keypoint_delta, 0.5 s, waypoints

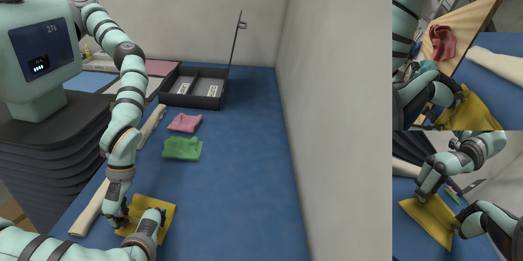R -93 501 311, 11 90 43, 23 -44 87, 0, tips 14 37 103, 18 45 105, 4 46 104. L -177 500 336, 18 98 13, 33 -18 93, 0, tips 11 -35 103, 18 -45 105, 4 -46 105. Base. Camera 527, 0 58 81, 100 0 0

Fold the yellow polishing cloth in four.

R500500500498505491502495509t499490502i500506501m499506502 L500500500503499505497501487t501508501i500494500m500495500 B500500500
